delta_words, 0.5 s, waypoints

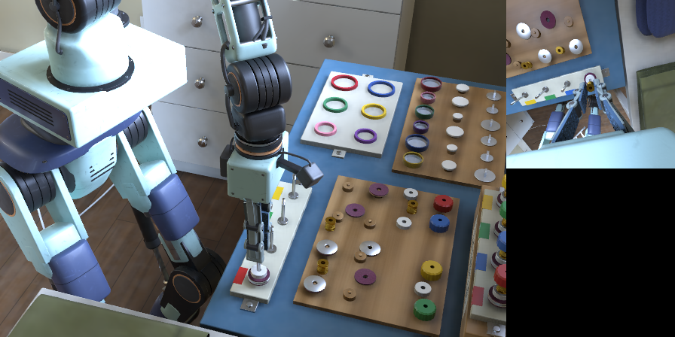R 9 783 809, 0 100 0, -30 0 -95, 17. Base. Camera 873, 0 62 78, 100 0 0

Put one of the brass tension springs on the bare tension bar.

R down 24 tipaway 0 close 10 B499500500
